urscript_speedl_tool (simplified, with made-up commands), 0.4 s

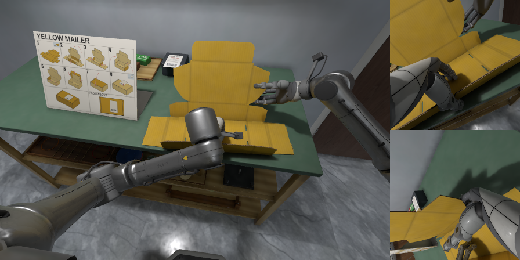R 220 418 547, -97 11 20, 20 81 54, 104, tips 9 -9 133, 24 112 135, 6 112 135, -11 111 131. L 86 534 391, 17 98 -6, -16 -3 -99, 63, tips 13 -15 134, 25 -89 135, 6 -99 135, -11 -93 131. Base. Camera 562, 0 76 65, 100 0 0

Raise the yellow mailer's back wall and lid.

right: speedl(in_tool([0.009, 0.053, -0.157, -0.04, -0.03, -0.03]), a=5)
right: rq_move(1)
right: set_thumb([0.000, 0.000, 0.000])
right: set_index([0.000, 0.000, 0.000])
right: set_middle([0.000, 0.000, 0.000])
right: set_ring([0.000, 0.004, 0.000])
left: speedl(in_tool([-0.037, 0.068, -0.092, 0.32, 0.05, 0.02]), a=5)
left: rq_move(255)
left: set_thumb([0.012, -0.068, -0.023])
left: set_index([-0.002, 0.055, -0.013])
left: set_middle([0.000, 0.051, -0.007])
left: set_ring([0.000, 0.030, 0.000])
set_base([0.000, 0.000, 0.000])
